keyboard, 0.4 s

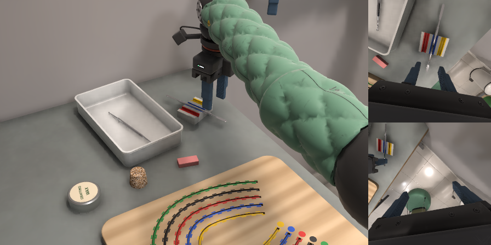R 205 376 967, 0 100 0, 11 0 99, 110. L 70 532 784, 0 100 0, 60 0 80, 44. Camera 596, 0 61 79, 100 -1 0

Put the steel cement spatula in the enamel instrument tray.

L> a11 f29 w6 x22
